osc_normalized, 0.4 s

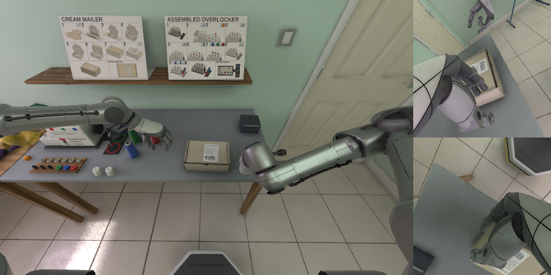R 531 -176 922, 91 -7 -41, -41 3 -91, 22, tips 14 24 134, 16 78 136, 7 47 80, -11 44 71. L 549 207 956, 1 -1 -100, -13 99 -1, 41, tips 14 -23 134, 25 -80 136, 7 -79 135, -11 -80 132. Base. Head 0 46. Camera 137 1 1447, 69 0 -72, 0 -100 0

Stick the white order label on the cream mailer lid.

[-0.037, -0.421, 0.125, 0.000, 0.000, 0.000, 0.10, -0.013, -0.085, 0.001, 0.000, 0.087, 0.001, 0.000, 0.000, 0.000, 0.000, 0.000, 0.000, -0.120, 0.147, 0.096, 0.000, 0.000, 0.000, -0.41, -0.015, 0.085, 0.001, 0.000, -0.088, 0.000, 0.000, -0.087, 0.001, 0.000, -0.088, 0.001, 0.000, 0.000, 0.000, 0.000, 0.000]
